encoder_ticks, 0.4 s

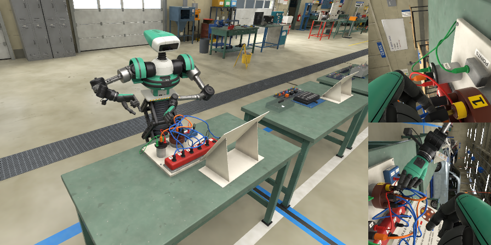R joints 43 75 -23 85 137 -80 -127, 504 -357 302, 66 40 -63, -43 90 12, 15, tips 15 26 124, 15 69 125, 6 43 74, -10 40 66, -21 39 59. L joints 59 19 -80 109 0 -60 1, 497 -113 144, 81 13 -57, -21 97 -8, 4, tips 16 -32 124, 16 -57 126, 7 -46 63, -10 -43 56, -22 -42 51. Torso joints 279. Base. Camera 1724 -690 917, -77 41 -48, 45 89 4
2535,2905,1789,3013,3607,1134,605,15,15,26,124,15,69,125,6,43,74,-10,40,66,-21,39,59,2714,2265,1136,3284,2043,1366,2065,4,16,-32,124,16,-57,126,7,-46,63,-10,-43,56,-22,-42,51,279,0,0,2048

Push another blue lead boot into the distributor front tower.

2536,2904,1789,3013,3606,1134,606,15,15,26,124,14,69,125,6,44,74,-10,40,65,-21,39,59,2714,2266,1136,3283,2044,1366,2064,0,17,-54,116,20,-33,115,7,-45,62,-10,-43,55,-22,-42,51,279,0,0,2048
